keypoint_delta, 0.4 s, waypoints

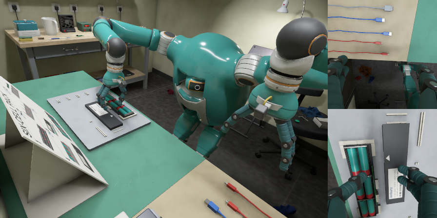R -175 438 718, -9 99 -8, -72 -11 -68, 59, tips 0 -39 146, 12 37 147, -12 37 147. L 240 287 347, 0 100 0, -69 0 72, 126, tips 0 75 145, 12 -74 147, -12 -74 147. Base. Camera 1324, 5 52 85, 99 -10 0

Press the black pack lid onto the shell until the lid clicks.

R454508474522494522512510512t500498500i500503500m500503500 L500500500 B500500500
